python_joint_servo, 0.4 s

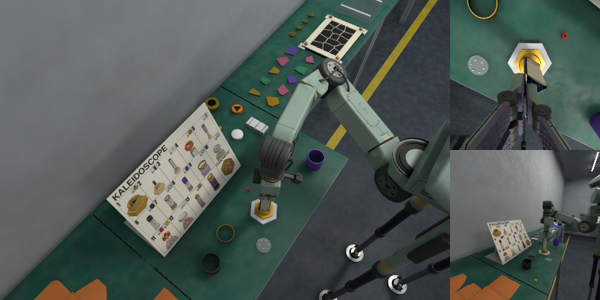R joints 24 104 -70 121 -67 99 -109, 515 243 161, 0 0 -100, 51 -86 0, 1. Torso joints 618. Base. Camera 346 628 1088, 34 -40 -85, -79 -61 -3
arm.servo_j([0.418, 1.823, -1.221, 2.115, -1.169, 1.724, -1.905])
arm.gripper.move(0.001)
torso.move(0.618)
base.move(0.000, 0.000, 0.000)

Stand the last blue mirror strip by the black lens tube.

arm.servo_j([0.419, 1.809, -1.240, 2.129, -1.189, 1.711, -1.901])
arm.gripper.move(0.000)
